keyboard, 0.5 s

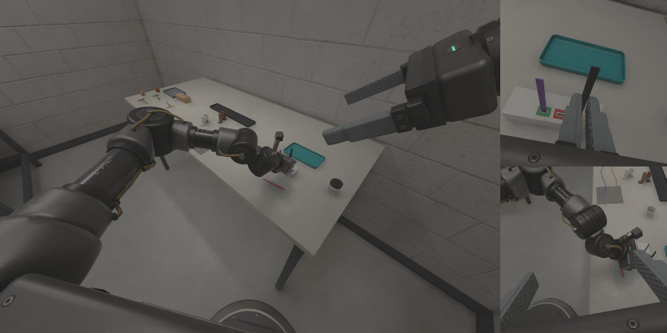R 143 116 235, -61 64 47, 54 -10 83, 110. L 154 448 504, 55 53 65, 75 2 -66, 7. Camera 539, 0 70 72, 100 0 0

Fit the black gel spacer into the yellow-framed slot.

L> a1 f4 x7
